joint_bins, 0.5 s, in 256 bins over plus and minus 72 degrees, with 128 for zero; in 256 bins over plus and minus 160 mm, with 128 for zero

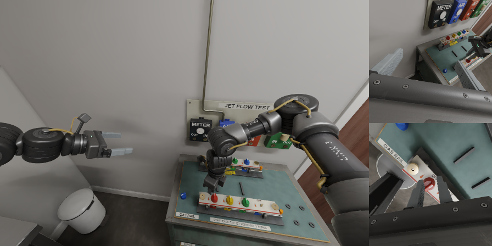R joints 99 25 -116 121 -67 -4 -43, 429 -180 153, 0 0 -100, 72 -69 0, 27. L joints 62 54 -37 125 -63 -5 -83, 535 180 387, 48 -73 -49, -83 -56 1, 110. Torso joints 804. Base. Camera 138 -12 720, 83 -11 -55, -14 -99 0

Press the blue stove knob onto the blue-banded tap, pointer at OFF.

128 99 124 97 136 140 36 62 128 128 128 128 128 128 129 255 127 128 128 128
